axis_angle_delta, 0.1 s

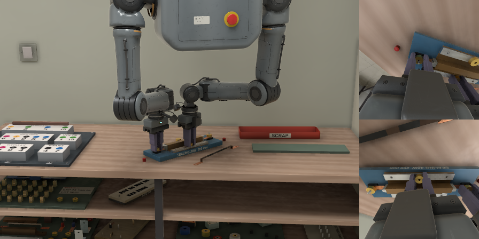R 333 -33 45, 0 0 -100, -58 82 0, 20. L 309 111 44, 0 0 -100, 53 -85 0, 21. Base. Camera -1661 488 713, 94 -23 -27, -24 -97 -1

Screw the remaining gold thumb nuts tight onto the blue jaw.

right position: -0.1 0.1 0.0; rotation: 0.02 0.00 -1.00 26.5; gripper: 0.0
left rotation: 0.00 0.00 -1.00 25.5; gripper: 0.0
base: 0.0 0.0 0.0
